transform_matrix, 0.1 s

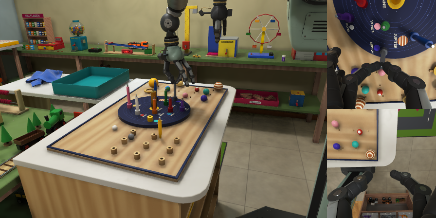R 408 -363 251, 0 0 -100, 10 -100 0, 31, tips 0 -25 145, 23 102 129, 0 23 146, -23 102 129. L 529 -92 114, -8 2 -100, 96 -27 -9, 0, tips 0 10 144, 23 -78 145, 0 -8 146, -23 -77 145. Base. Camera 162 891 435, 36 -84 -40, -92 -38 -3
right matrix: 0.995 0.098 0.001 0.408 0.098 -0.995 0.003 -0.363 0.001 -0.003 -1.000 0.251; gripper: 0.031; thumb: 0.000 -0.025 0.145; index: 0.023 0.102 0.129; middle: 0.000 0.023 0.146; ring: -0.023 0.102 0.129
left matrix: 0.276 0.958 -0.082 0.529 0.961 -0.275 0.024 -0.092 0.000 -0.086 -0.996 0.114; gripper: 0.000; thumb: 0.000 0.010 0.144; index: 0.023 -0.078 0.145; middle: 0.000 -0.008 0.146; ring: -0.023 -0.077 0.145
base: 0.000 0.000 0.000

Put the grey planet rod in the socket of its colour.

right matrix: 0.995 0.098 0.000 0.408 0.098 -0.995 0.003 -0.363 0.001 -0.003 -1.000 0.251; thumb: 0.000 -0.025 0.144
left matrix: 0.277 0.957 -0.085 0.527 0.961 -0.276 0.025 -0.091 0.001 -0.088 -0.996 0.102; thumb: 0.000 0.002 0.141; index: 0.023 -0.079 0.145; middle: 0.000 0.005 0.140; ring: -0.023 -0.078 0.145
